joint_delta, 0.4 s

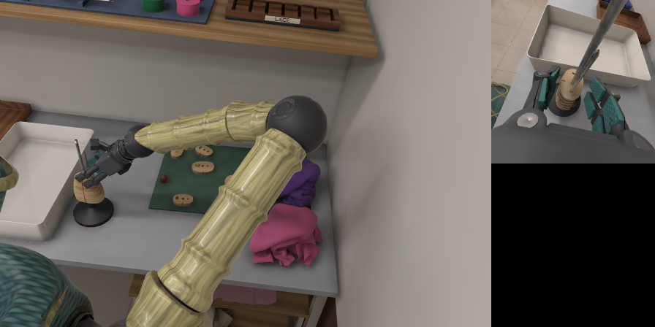R joints 128 29 48 121 -23 -17 -54, 614 101 182, 2 73 -68, 100 -4 -1, 55. Torso joints 562. Base. Camera -204 -415 1058, 74 6 -67, 15 -99 8

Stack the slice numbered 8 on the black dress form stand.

R609463393470468358521500 B500500500
